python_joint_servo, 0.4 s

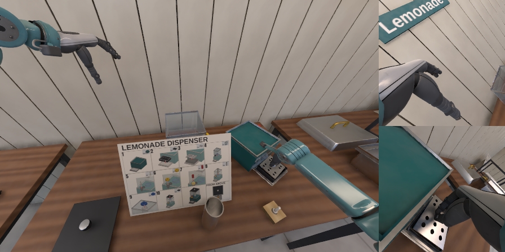R joints 41 43 -40 93 19 -83 81, 554 -360 59, 4 9 -100, 67 -74 -4, 3, tips 15 37 124, 21 50 124, 4 59 126. L joints 86 65 -42 101 72 -66 17, 585 342 475, 45 -12 -89, -86 22 -46, 96, tips 15 12 123, 21 -106 124, 4 -106 125. Torso joints 299. Base. Head 6 40. Camera 156 10 603, 76 9 -65, 11 -99 0
right.servo_j([0.707, 0.747, -0.700, 1.616, 0.331, -1.449, 1.412])
right.gripper.move(0.003)
right.move_thumb(0.015, 0.037, 0.124)
right.move_index(0.021, 0.050, 0.124)
right.move_middle(0.004, 0.059, 0.126)
left.servo_j([1.503, 1.129, -0.736, 1.762, 1.260, -1.153, 0.305])
left.gripper.move(0.096)
left.move_thumb(0.015, 0.012, 0.123)
left.move_index(0.021, -0.106, 0.124)
left.move_middle(0.004, -0.106, 0.125)
torso.move(0.299)
base.move(0.000, 0.000, 0.000)
head.move(0.112, 0.704)

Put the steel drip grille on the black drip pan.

right.servo_j([0.713, 0.741, -0.718, 1.592, 0.298, -1.453, 1.401])
right.gripper.move(0.000)
right.move_thumb(0.014, 0.055, 0.117)
right.move_index(0.020, 0.047, 0.123)
right.move_middle(0.005, 0.045, 0.119)
left.servo_j([1.504, 1.127, -0.737, 1.762, 1.258, -1.154, 0.306])
